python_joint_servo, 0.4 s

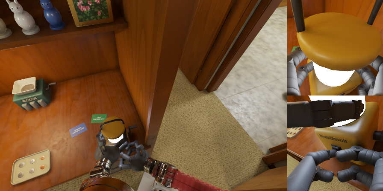R joints 27 -5 -92 80 9 -18 129, 211 362 58, 9 92 -38, 92 -22 -32, 0, tips -1 -3 148, 18 10 107, -18 11 108, -18 -11 108. L joints -51 -13 29 137 -134 21 -118, 253 410 134, 88 29 -38, 34 -93 9, 70, tips 19 45 146, 18 -41 146, -18 -45 146, -18 42 146. Torso joints 514. Camera 84 213 756, 54 21 -81, 40 -91 3
right.servo_j([0.474, -0.095, -1.609, 1.401, 0.150, -0.318, 2.254])
right.gripper.move(0.000)
right.move_thumb(-0.001, -0.003, 0.148)
right.move_index(0.018, 0.010, 0.107)
right.move_middle(-0.018, 0.011, 0.108)
right.move_ring(-0.018, -0.011, 0.108)
left.servo_j([-0.882, -0.228, 0.508, 2.385, -2.346, 0.364, -2.054])
left.gripper.move(0.070)
left.move_thumb(0.019, 0.045, 0.146)
left.move_index(0.018, -0.041, 0.146)
left.move_middle(-0.018, -0.045, 0.146)
left.move_ring(-0.018, 0.042, 0.146)
torso.move(0.514)

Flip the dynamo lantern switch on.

right.servo_j([0.463, -0.086, -1.602, 1.421, 0.137, -0.329, 2.252])
right.move_thumb(0.001, 0.003, 0.146)
right.move_index(0.018, 0.011, 0.109)
right.move_middle(-0.018, 0.012, 0.108)
left.servo_j([-0.894, -0.225, 0.497, 2.381, -2.332, 0.355, -2.055])
left.gripper.move(0.055)
left.move_thumb(0.018, 0.011, 0.139)
left.move_index(0.019, 0.009, 0.124)
left.move_middle(-0.017, 0.006, 0.128)
left.move_ring(-0.017, -0.009, 0.128)
